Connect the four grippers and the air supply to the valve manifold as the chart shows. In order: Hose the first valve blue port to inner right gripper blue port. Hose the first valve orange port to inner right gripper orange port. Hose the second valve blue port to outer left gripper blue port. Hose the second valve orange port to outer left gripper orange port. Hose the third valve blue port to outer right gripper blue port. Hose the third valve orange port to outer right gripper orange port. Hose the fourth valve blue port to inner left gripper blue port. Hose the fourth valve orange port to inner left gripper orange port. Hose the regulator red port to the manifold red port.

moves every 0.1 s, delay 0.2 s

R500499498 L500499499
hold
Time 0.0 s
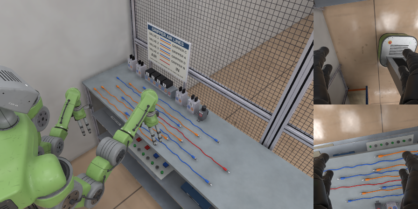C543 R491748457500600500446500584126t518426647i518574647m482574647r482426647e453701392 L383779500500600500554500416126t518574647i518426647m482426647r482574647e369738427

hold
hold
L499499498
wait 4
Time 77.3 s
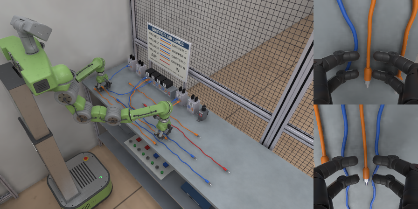C543 R512803497499600501568500573022t518481631i518519631m482519630r482481631e436751493 L396806624502600500421502438021t518519631i518482630m482481631r482519631e333758579

R498505500499500500500
Rm500501502 Li500493506
hold
Rm500501502
Rt500505500i500496501m500497501r500505500 Lt500495500i500503502m500505500r500495500
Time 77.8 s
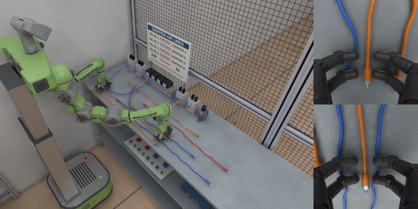C543 R512806497501600500568499573022t518481631i518519630m482518629r482481631e436753493 L395806623502600500421502438022t518519631i518482630m482481631r482519631e334758579

Rm500496501 Li500504501
Rt500504500i500496501r500505500 Lt500496500i500502501m500505500r500495500
Rt500503500i500496501m500496501r500505500 Lt500497500i500499501m500505500r500495500
Rt500503500i500496501m500496501r500505500 Lt500497500m500505500r500495500
Rt500503500i500496501m500496501r500505500 Lt500497500m500501500r500500499
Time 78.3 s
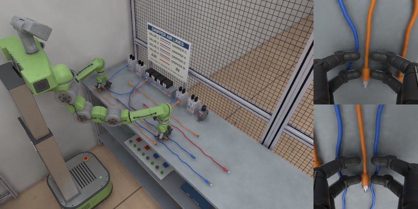C543 R513806497501600500568499573014t518486631i518516629m482515629r482485631e436753493 L396806624502600500421501438015t518514631i518484629m482485631r482515631e334758579

Rt500503500i500496501m500501501r500500499 Lt500496499i500498502m500500499
Rt500504500i500496501r500499499 Lt500496500m500500499
Rt500504500i500496501 Lt500496500i500498502
Rt500504500i500501501 Lt500497500i500498503
Rt500504500 Lt500497500i500497503
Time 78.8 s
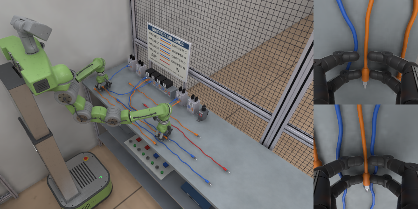C543 R513806497501600500568499573005t518490631i518511630m482514630r482487631e436753493 L396806624501600500421501438011t518509631i518482628m482486631r482514630e334758579

Rt500504500 Lt500497500
Rt500504500m500501501 Lt500497500
Rt500504499 Lt500497500
Rt500502498i500496499m500497499r500504498 Lt500496500i500497503
Rt500503497i500495498m500495498r500506497 Lt500499500
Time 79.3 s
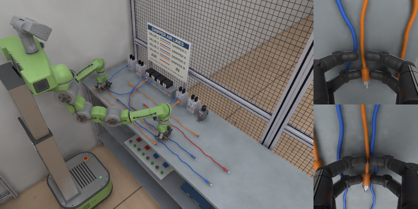C543 R512806497501600500568499573000t518495631i518512630m482515630r482487630e436753493 L395806623501600500421501438008t518504631i518481628m482486631r482514630e334758579

Rr500505498 Lt500497497i500506500m500509496r500492497
Lt500490491i500517493m500520488r500481489
R498499500499498501500t500504497i500494498m500495498r500505497 L498499499499501502500t500483485i500526485m500529478r500472479
R498488501498495502500t500505497m500494498r500506497 L498488499499505503500t500482483i500528482m500531475r500470475
R498474502497492502500i500493497 L501474500498509503500r500471476
